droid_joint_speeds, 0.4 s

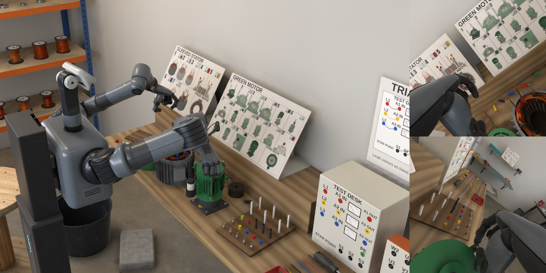R joints 107 53 -103 111 100 -102 169, 519 -169 184, -1 0 -100, -13 -99 0, 0, tips 12 36 108, 25 55 110, 6 45 64, -14 43 57. L joints 34 62 -12 128 53 -100 52, 546 260 289, -1 0 -100, -99 -11 1, 28, tips 17 -16 108, 27 -78 109, 6 -44 75, -13 -40 66. Torso joints 609. Base. Camera -403 -1595 1292, 46 74 -48, 85 -53 0

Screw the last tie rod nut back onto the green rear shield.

[0.19, -0.09, -0.21, -0.07, 0.20, 0.12, 0.05, 1.00, 0.001, -0.001, -0.001, 0.000, 0.000, 0.000, 0.000, 0.000, -0.002, 0.000, 0.000, 0.000, 0.00, 0.00, 0.00, 0.00, 0.00, 0.00, 0.00, 0.70, 0.000, 0.000, 0.000, 0.000, 0.000, 0.000, 0.000, 0.000, 0.000, 0.000, 0.000, 0.000, -0.001, 0.000, 0.000, 0.000]
